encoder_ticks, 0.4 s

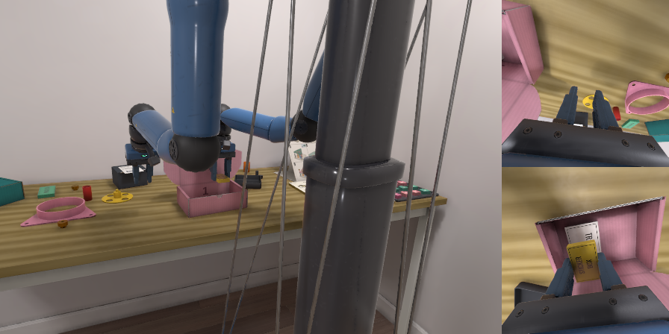R joints -26 13 85 0 -98 29, 476 -24 888, 0 1 -100, 5 100 1, 42. L joints 6 -5 107 4 -79 -9, 494 245 910, 40 -2 -92, 6 100 0, 29. Torso joints 782. Base. Camera -452 419 1194, 82 -51 -25, -52 -86 3
1757,2201,3015,2054,930,2375,42,2116,1996,3266,2091,1148,1943,29,782,0,0,2048

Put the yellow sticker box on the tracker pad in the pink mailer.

1758,2202,2944,2054,1001,2372,40,2116,1997,3266,2091,1148,1943,29,782,0,0,2048
